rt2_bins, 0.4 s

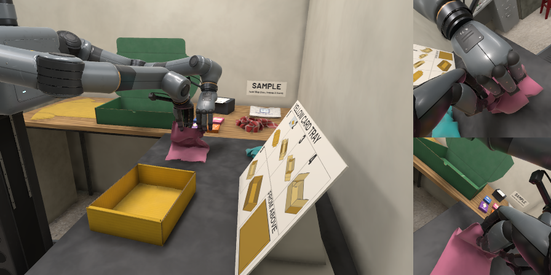R 547 185 100, 0 11 -99, -1 99 11, 0, tips 17 39 122, 24 56 124, 6 56 125, -13 52 121. L 627 192 101, 0 11 -99, -2 99 11, 0, tips 18 -40 122, 24 -54 125, 6 -53 123, -13 -50 121. Base. Camera 803 -809 444, -15 92 -35, 99 16 1

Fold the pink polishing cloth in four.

0 127 111 120 141 128 128 255 128 128 128 128 128 128 128 128 128 128 128 128 127 111 120 140 128 128 255 128 128 128 128 128 128 128 128 128 128 128 128 128 128 128
